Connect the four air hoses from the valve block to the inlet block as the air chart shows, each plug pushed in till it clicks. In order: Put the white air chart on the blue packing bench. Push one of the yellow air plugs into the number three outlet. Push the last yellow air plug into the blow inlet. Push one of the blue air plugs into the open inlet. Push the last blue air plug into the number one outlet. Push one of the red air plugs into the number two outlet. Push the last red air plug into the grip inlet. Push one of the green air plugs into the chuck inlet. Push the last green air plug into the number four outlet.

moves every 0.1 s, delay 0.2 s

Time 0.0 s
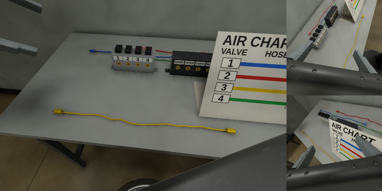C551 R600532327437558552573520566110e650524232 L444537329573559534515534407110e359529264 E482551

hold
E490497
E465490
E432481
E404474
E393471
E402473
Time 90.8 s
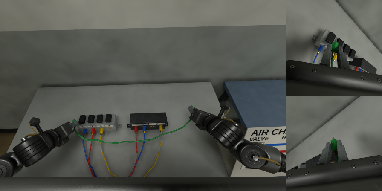C555 R557645333478560577591541495016e638609259 L423652317512571570587459527016e354595236 E500555

R460533466497494500500 L534523486497508501500
R458535472497495500500 L535526490498508501500
R456536478497496500500 L536529493498508500500
R455539484497497500500 L537533496499507500500
R456539490498498500500 L536536498500507499500
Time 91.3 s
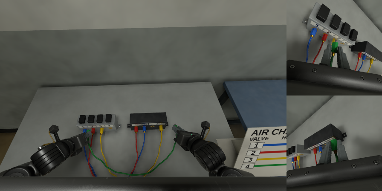C555 R539661316469564571591541503016e623625245 L438662310520574564591461517016e363608232 E500555

R458539496 L534537499501507499500
R463536500499499499500 L530534501502506499500
R472528502 L523527501502504499500
R483518503 L514518501501503499500
R492508502 L506509500
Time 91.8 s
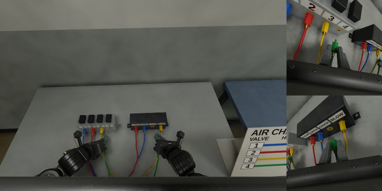C555 R518680313468566568591540504016e600638241 L455680309528573562591460506016e381624228 E500555

R497503501 L503504500
hold
hold
hold
R500500506 L499499506
R500500513 L498499513
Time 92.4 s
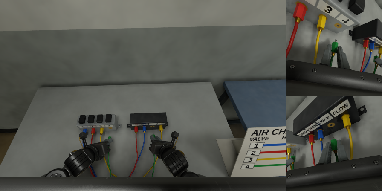C555 R515683314468566568591540504016e598638242 L457683309529573562591460504016e382625229 E500555

R500499519 L498499519
R500499521e503497520 L498500522
R499500519499500501500e502497518 L499500519
R500500516e502498514 L499499516
R500500513e500499511 L499499514
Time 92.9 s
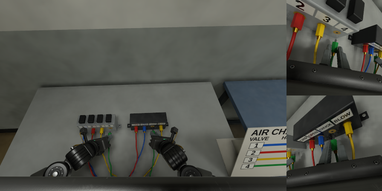C555 R515683321468566568591541504016e599638249 L456683316529573562591460504016e381625236 E500555

R500499513 L499499513
R500499514 L499500514
R500499515 L499500515
R500499515 L499500515
R500499512 L499500512
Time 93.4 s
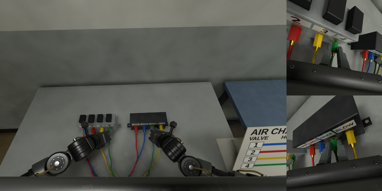C554 R515683327467567567591541504016e599637255 L456683322530574561591460504016e381626242 E500555

R501499507 L499499507
R501499503 L499499503
R501499500 L500499500
R501499498 L500499498
R501499498 L500499498
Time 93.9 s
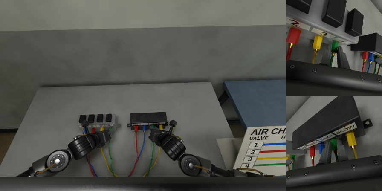C555 R515683326467567567591541504016e599637253 L456683322530574561591460504016e381625240 E500555

R501499498 L500499498
hold
hold
R501499498501500500516 L500499498500500500516
hold
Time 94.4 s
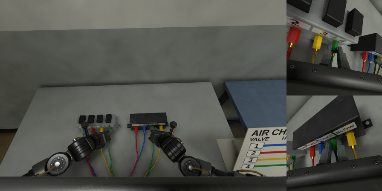C555 R515683325467566568591541504016e599637252 L456683321530573561591460504016e382626239 E500555

hold
hold
hold
hold
R502497499 L499497499
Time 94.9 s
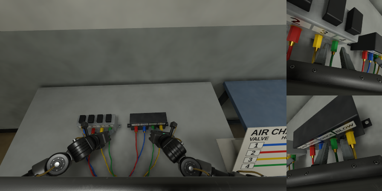C555 R515683325467565568591541505032e599637252 L456683321530573562591460504032e381626239 E500555

R505491497 L496491498
R510480493 L491481495
R516467490 L486468492
R521456487500500500503 L482457490501499500503
R525451487 L479451488
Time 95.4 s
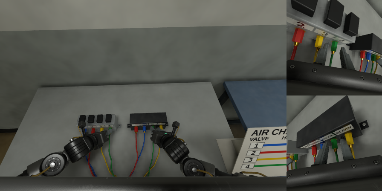C555 R518675323467565568591541505032e603636250 L453676319529573561591460504032e376622238 E500555

R525452490501500500506 L479451487501500499506
R523459495502500501500 L481457487
R517474504503500501503 L486472489500500500503
R509493513504500502500 L491491492501500500500
R503505514503500502504 L492504495501500500504
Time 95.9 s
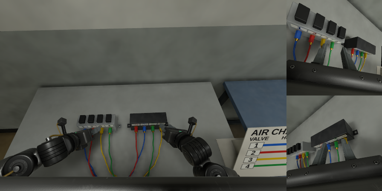C555 R530655319466564569591542506041e613632247 L444655313530572563591459504041e362606239 E500555

R500507507 L487508499
R503505499499500500500 L485504502499500500500
R510506494497500498500 L488500504
R515505494496500497500 L491500506499500500500
R513501497497500498500 L493504507
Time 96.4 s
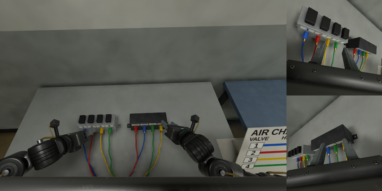C555 R531657322465562570590543506045e616629251 L439656312530572563591459504045e359602237 E500555

R509497500 L495505506
R504498500499500500500 L498503503
hold
L499500500
hold
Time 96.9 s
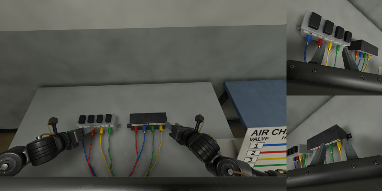C555 R535658321467566568591541504045e622625252 L436658315530573562591459504045e357599239 E500555

hold
hold
hold
hold
hold
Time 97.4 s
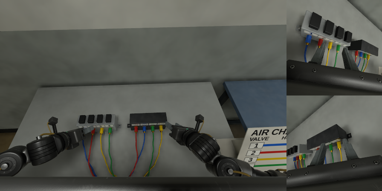C555 R535658321467566568591541504045e622625252 L436658315530573562591459504045e357599239 E500555

hold
hold
hold
hold
hold
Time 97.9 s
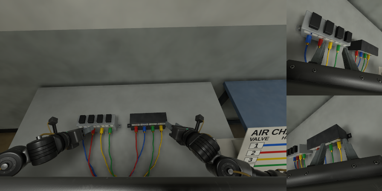C555 R535658321467566568591541504045e622625252 L436658315530573562591459504045e357599240 E500555

hold
hold
hold
hold
hold
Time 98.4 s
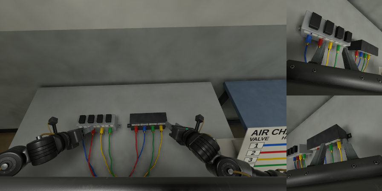C555 R535658321467566568591541504045e622625252 L436658315530573562591459504045e357599239 E500555

done
